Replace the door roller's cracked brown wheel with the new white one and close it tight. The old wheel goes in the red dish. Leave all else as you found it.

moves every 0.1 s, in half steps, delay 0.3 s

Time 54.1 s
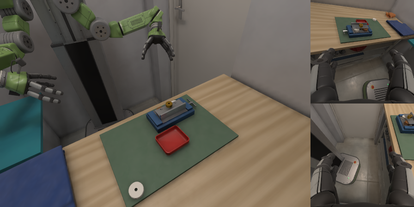C541 R387585384562564545558500419126t518426647i518574647m482574647r482426647e337551432 L496585439500554416403480487126t518574647i518426647m482426647r482574647e425553464

hold
R502500496500500506500t500506500i500494500m500494500r500506500 L501496488504500504500
R507500491501502514500t500512500i500489500m500489500r500511500 L504494470509502511500
R516502479502504528500t500511500i500489500m500489500r500511500 L511490441519502518500
R525504468501506542500t500509499i500490499m500490499r500510499 L515488413528502522500
R534506457496508550500t500506500i500489500m500489500r500511500e530474448 L515486393532500521500
R540506451492512551500t500505500i500489500m500489500r500511500e539474447 L511490387533498515500
R548506448486516551500t500505500i500488500m500488500r500512500e546476452 L509492386530496504500
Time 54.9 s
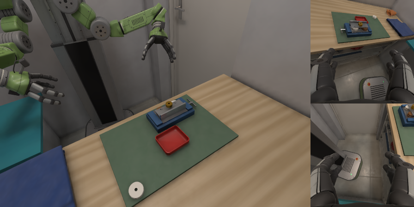C541 R389586381554572544556509418108t518438647i518562647m482562647r482438647e338550429 L497584431494562421405473486126t518574647i518426647m482426647r482574647e426553465

R554506448478518548500t500507500i500489500m500489500r500511500e552480456 L503494386526496498500
R564504449472520544500t500508500i500489500m500489500r500511500 L497494385519494492500
R574506452469522538500t500508500i500488500m500488500r500512500 L491496387513494487500
R580506458465520531500t500509500i500488500m500488500r500512500 L483496388509494485500
R577506464466518523500t500509500i500488500m500488500r500512500 L477498390505496482500
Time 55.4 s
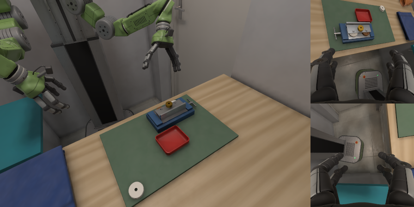C541 R400588367521593531538521410081t518448647i518545647m482545647r482455647e348544415 L500583402490580441408470476126t518574647i518426647m482426647r482574647e435552465

R564504475471516516500t500509500i500488500m500488500r500512500 L471498391501496482500
R543504486479512508500t500511500i500489500m500489500r500511500 L465500395498496482500
R522502496488506503500t500512500i500494500m500494500r500506500 L456498396492498481500
Rt500512500i500496500m500496500r500504500 L450498400490500481500
Rt500502499i500497499m500497499r500503499 L444500405487500483500
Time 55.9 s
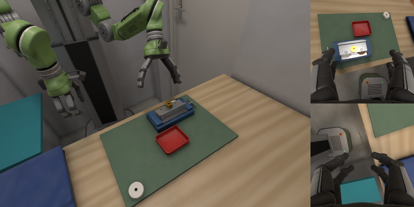C541 R419590357500600504520504402050t518462647i518528647m482528647r482472647e365544409 L496583373503584446406485471126t518574647i518426647m482426647r482574647e440554458

Rt500508497i500484495m500484495r500516495 L439500409485500485500
Rt500503500i500499500m500499500r500501500 L437500416485502487500
L438500425485504487500
Rt500502501 L447500441487504491500
R500498502 L461498461489502493500
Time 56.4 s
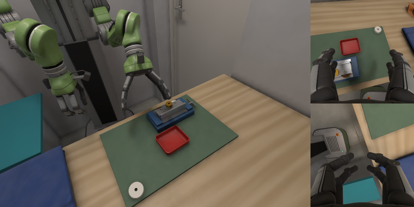C541 R420590357500600500518500402024t518475645i518516645m482516645r482484645e367544409 L483583348516578439404496471126t518574647i518426647m482426647r482574647e439556452

L478498480
L489500493496500498500
hold
hold
hold
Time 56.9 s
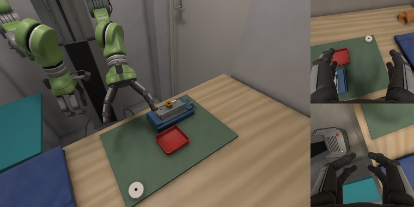C541 R421590357500600500518500402027t518478646i518521647m482521647r482479647e367544409 L473582336519571432404500473126t518574647i518426647m482426647r482574647e437558449

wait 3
R496498502 L498496504
hold
hold
R498498502
hold
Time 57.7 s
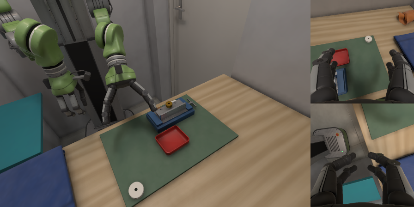C541 R420590357500600501518501402027t518478646i518521647m482521647r482479647e367544409 L473582336519571432404500473126t518574647i518426647m482426647r482574647e436558450

B500501501
B503507505
B509518512
B515532520
B519543528
B522552534
B525557537
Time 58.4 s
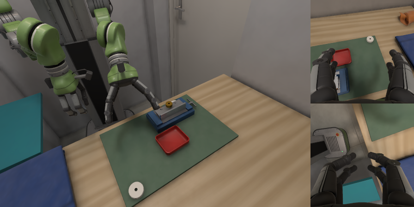C541 R424590357501600500520500402027t518478646i518521647m482521647r482479647e371544409 L476582338521571432404501471126t518574647i518426647m482426647r482574647e440558450

B526560538
R494496503498500500500 B525558538
B523554535
B520546531
R494498501 B516537524
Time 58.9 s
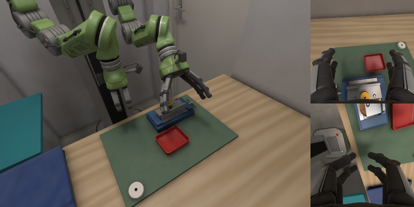C541 R467591360500600501531501405027t518478646i518521647m482521647r482479647e406544405 L522583347528571435408500460126t518574647i518426647m482426647r482574647e470558454

L492496499 B511525517
B505512508
hold
hold
hold
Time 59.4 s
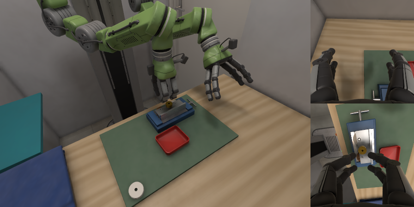C541 R502590367499600500540500408027t518478646i518521647m482521647r482479647e436544406 L558583359534571438413500452126t518574647i518426647m482426647r482574647e495558461

hold
hold
hold
hold
hold
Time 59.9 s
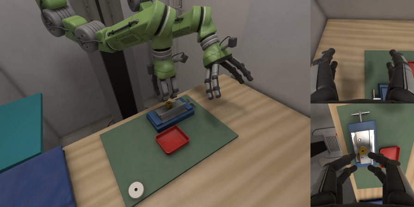C541 R501590367500600500541500409027t518478646i518521647m482521647r482479647e437544406 L557582359535571438413501451126t518574647i518426647m482426647r482574647e496558461

hold
hold
R504522504500498500500t500503500i500495500m500495500r500504500
R511544507500496500500t500504500r500505500
R509546507i500495500m500495500r500505500
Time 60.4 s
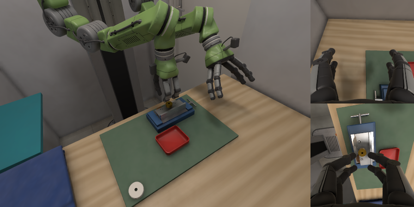C541 R502590367500600500541500409027t518478646i518521647m482521647r482479647e438544406 L558582360535571438413500451126t518574647i518426647m482426647r482574647e496558461

R502532504t500504501i500497500m500497500r500504500
R498520502t500501500i500496499m500496499r500504499
R496516502t500505498i500491497m500491497r500509497
R498514500t500504500i500496500m500496500r500504500
R498516500i500497501m500497501r500503501
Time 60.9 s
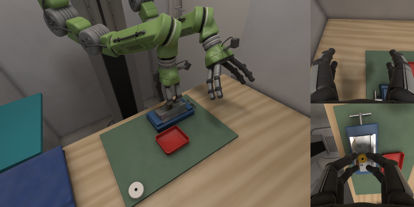C541 R504598368500600500542500409018t518483646i518516647m482516647r482484647e438548406 L558582360535571438413500451126t518574647i518426647m482426647r482574647e496558461

R498510502500498498500t500502501i500498501m500498501r500502501
R496504502500488500500t500504500i500502500m500496500r500504500
R496500502500450500500t500505500m500495500r500505500
R498498502500410500500t500505500i500502500
R498498502500390500500t500501500i500499500m500499500r500501500
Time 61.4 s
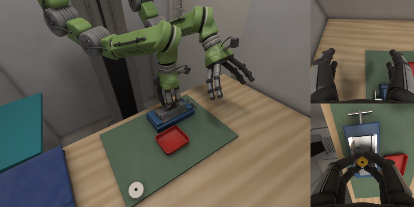C541 R504602368500600500543500410008t518487647i518511647m482510646r482490646e438550406 L558582360535571438413500451126t518574647i518426647m482426647r482574647e496558461

R498498502500386500500t500502498i500493498m500496497r500505497
R498498502500384500500t500505497i500488496m500491495r500510495e500480500 Le500502498
R498498502500384500500t500507496i500486494m500488494r500512494
R498498502500384500500i500488495
R498498502500392500500t499506497m500488495
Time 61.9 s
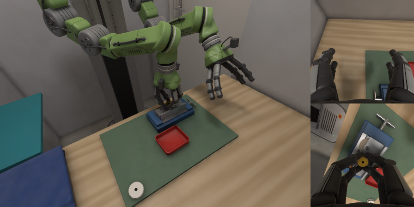C541 R504602368500600500592500460004t519492646i518513646m482507646r482493646e437548407 L558582360535571438413500451126t518574647i518426647m482426647r482574647e496558461

R498498502500428500500
hold
hold
Rt500505498i500491496m500490495r500510495
Rr500511495
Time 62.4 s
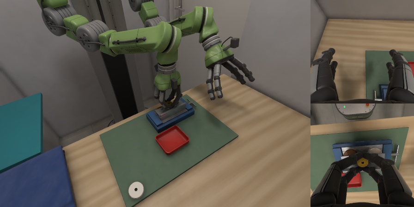C541 R504603368500600500588500548000t519494645i518509645m482506646r482494646e437544407 L558582360535571438413500451126t518574647i518426647m482426647r482574647e496558461

R498498504500504500500t500502499i500494498m500494497r500506497
R496496504500512500500t499496501i500501500m500503500r500498500
R496490502500550500500t499492501i500506501m500508501r500492501 L498498502
R496486502500592500500t500492501i500506501m500509501r500492501
R498486502500618498500t500494501i500506501m500508501r500492501e502508498
R498494502500624498500t500502500i500502500m500498500r500503500e502508498
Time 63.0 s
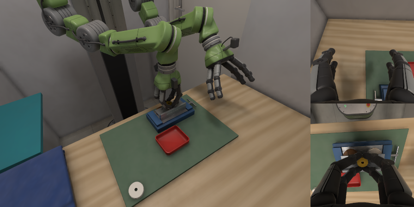C541 R504602368500600500590500544002t519491646i518510646m482507646r482493646e437544407 L558582359535571438413500451126t518574647i518426647m482426647r482574647e496558461

R498504500500624500500t500505500m500495500
R498512500500616500500
R500508500500574500500t500504500m500495500r500505500
R498504502500520500500t500505500m500495500r500505500
R498498502500456500500t500499500m500494500r500505500
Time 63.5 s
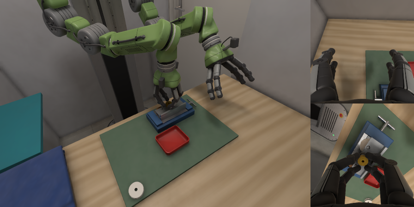C541 R504601368500600500584500446010t518489646i518515646m482511647r482490647e437547407 L558582360535571438413500451126t518574647i518426647m482426647r482574647e496559461

R498498502500410500500t500502499i500497499m500496498r500503498
R498500500500388500500t500505497i500492497m500492495r500507495
R500500502500382498500t500510496i500486495m500487493r500513493
R500498502500382498500
R498496502500384500500e500478500 Le500502498
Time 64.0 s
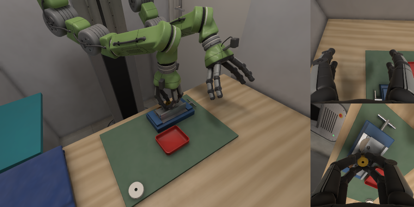C541 R504602368500600500593500463007t519491646i518514646m482506647r482493647e437548406 L558582360535571438413500451126t518574647i518426647m482426647r482574647e496559461

R498496502500384500500
R498498504500382500500
R498498504500382500500
R496498504498382500500
R496498502500384500500
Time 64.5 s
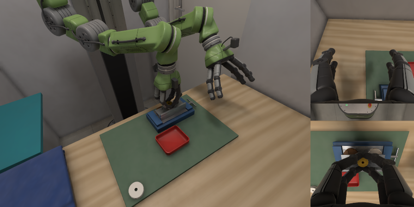C541 R504603368500600500580500560000t519495645i518510645m482505646r482494646e437544407 L558582360535571438413500451126t518574647i518426647m482426647r482574647e496559461

R496498502500384500500
R496498502500384500500
R496498504500382500500
R496498502500384500500
R496498502500384500500
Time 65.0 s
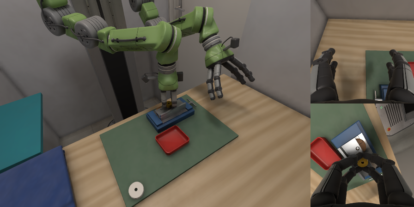C541 R504602368500600500489500599000t519495645i518509645m482505646r482494646e437540407 L558582360535571438413500451126t518574647i518426647m482426647r482574647e496559461

R496498502498384500500
R494498501498382500500
R494498501500382500500
R496498500500384500500
R496498500500384500500
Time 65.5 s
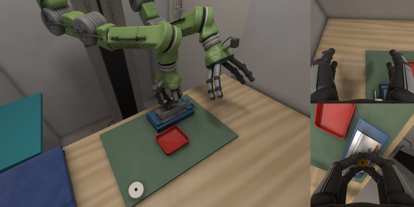C541 R504602368500600500409500542000t519495645i518509645m482505646r482494646e437537407 L558582360535571438413500451126t518574647i518426647m482426647r482574647e496559461

R496498500500390500500r500513494e500496498
R496498500500426500500t499502498i500495498m500494496r500508496
R496496500500474500500t499495500i500501500m500503499r500499499
R496492500500540500500t499491502i500506502m500509501r500492501
R498486500500594500500t499491502i500507502m500510501r500492501
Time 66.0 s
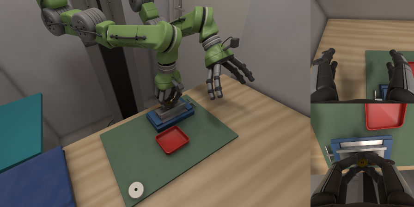C541 R504602368500600500415500448000t519495645i518509645m482505646r482493646e437534407 L558583360535571438413500451126t518574647i518426647m482426647r482574647e496559461

R498488502500620500500t499493502i500506502m500509502r500493501
R498494502500626500500t500497500m500504500
R498500502500626500500t500499500i500501500m500501500r500499500
R498500500500626500500t500501500
R498500500500626500500i500499500
